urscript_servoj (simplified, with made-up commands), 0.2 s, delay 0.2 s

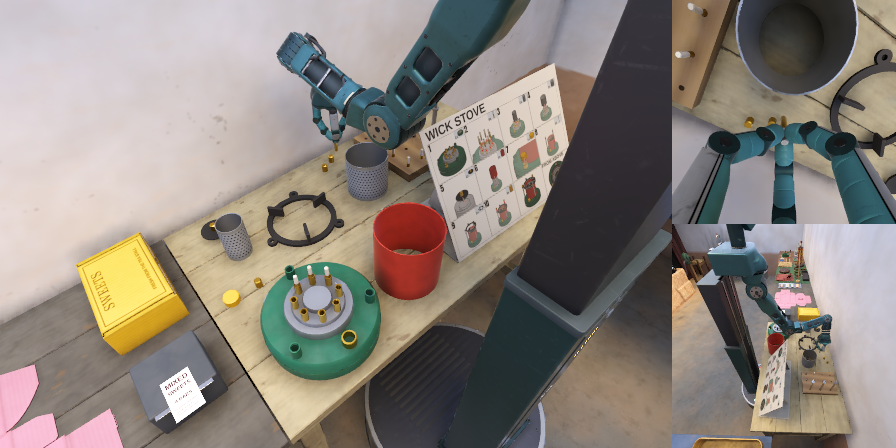R joints -7 24 85 -43 -110 -98, 507 -21 145, -1 -1 -100, 1 100 -1, 2, tips 0 -9 152, 8 5 152, -8 5 152. Torso joints 782. Base. Camera -197 460 707, 58 -37 -72, -61 -79 -9
servoj([-0.1189, 0.4255, 1.4882, -0.7511, -1.9122, -1.7113])
rq_move(252)
set_thumb([0.000, -0.009, 0.152])
set_index([0.008, 0.005, 0.152])
set_middle([-0.008, 0.005, 0.152])
set_torso([0.782])
set_base([0.000, 0.000, 0.0000])

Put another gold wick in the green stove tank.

servoj([-0.3498, 0.1983, 1.9033, -0.7611, -1.9315, -1.9843])
rq_move(255)
set_thumb([0.000, 0.003, 0.145])
set_index([-0.008, -0.005, 0.142])
set_middle([0.008, -0.005, 0.142])
set_base([0.000, 0.000, 0.0004])
